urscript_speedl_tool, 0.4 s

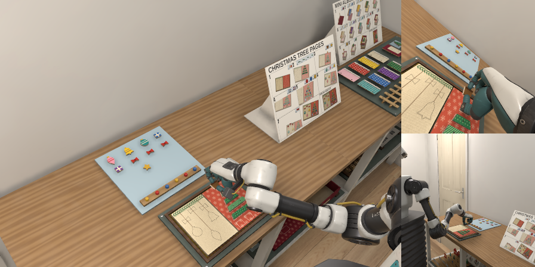R 131 940 709, -11 99 11, -68 -16 72, 8, tips 18 30 107, 18 61 108, 7 45 62, -10 43 56, -22 41 51. Base. Camera 1008, 6 71 70, 100 -9 0

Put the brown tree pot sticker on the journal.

speedl(in_tool([-0.056, -0.221, -0.034, -0.19, 0.00, -0.03]), a=5)
rq_move(255)
set_thumb([0.000, 0.000, 0.000])
set_index([0.000, 0.000, 0.000])
set_middle([0.000, 0.000, 0.000])
set_ring([0.000, 0.000, 0.000])
set_little([0.000, 0.000, 0.000])
set_base([0.000, 0.000, 0.000])
